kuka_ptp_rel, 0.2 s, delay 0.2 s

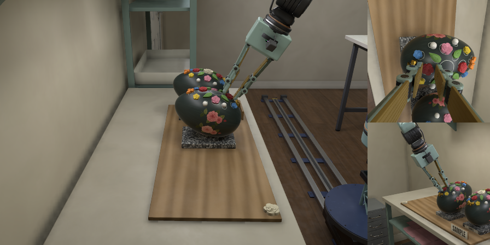R joints -31 34 104 -47 26 -9, 836 350 1068, 48 -9 -87, 86 -14 49, 30. Torso joints 149. Base. Camera 966 1412 1446, 3 -90 -43, -100 -3 -1

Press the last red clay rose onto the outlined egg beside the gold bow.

PTP_REL {A1 0.23, A2 -0.03, A3 -0.34, A4 0.59, A5 0.13, A6 -0.85}
